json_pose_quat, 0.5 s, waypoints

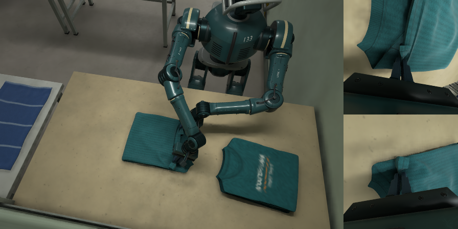R 626 -158 841, 18 -35 -92, -1 -93 36, 7. L 444 -160 840, 5 -39 -92, -1 -92 39, 5. Base. Camera 965 -121 1934, -47 -9 -88, -20 98 1
{"right": {"position": [0.626, -0.158, 0.841], "rotation": [0.182, 0.979, 0.011, 0.090], "gripper": 0.007}, "left": {"position": [0.444, -0.160, 0.840], "rotation": [0.198, 0.980, -0.002, 0.025], "gripper": 0.005}, "base": [0.000, 0.000, 0.000]}

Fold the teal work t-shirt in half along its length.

{"right": {"position": [0.626, -0.150, 0.833], "rotation": [0.219, 0.973, 0.015, 0.073]}, "left": {"position": [0.443, -0.153, 0.833], "rotation": [0.214, 0.977, -0.006, 0.022], "gripper": 0.000}}
